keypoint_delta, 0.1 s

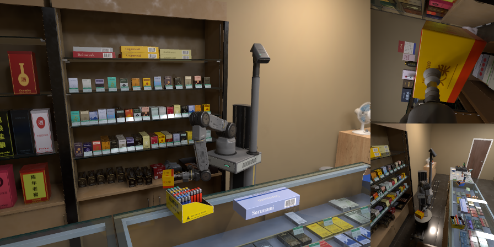R -81 617 1426, -100 3 -5, 1 91 42, 0. Base. Camera 1555, 0 19 98, 100 1 0

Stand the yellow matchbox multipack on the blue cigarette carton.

R514477476506498460503498460 B500500500
